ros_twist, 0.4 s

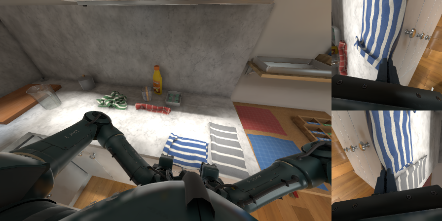R 314 -96 938, 67 0 -74, 74 -1 67, 3. L 315 52 937, 67 1 -74, -74 1 -67, 2. Base. Head 12 42. Camera 111 17 1432, 73 15 -67, 21 -98 0

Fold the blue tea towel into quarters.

right_twist: {linear: {x: 0.000, y: 0.000, z: 0.000}, angular: {x: 0.00, y: 0.00, z: 0.00}}
right_gripper: {position: 0.026}
left_twist: {linear: {x: 0.000, y: 0.000, z: 0.000}, angular: {x: -0.02, y: 0.00, z: 0.00}}
left_gripper: {position: 0.026}
cmd_vel: {linear: {x: 0.000, y: 0.000}, angular: {z: 0.000}}
head: {pan: 0.00, tilt: 0.00}
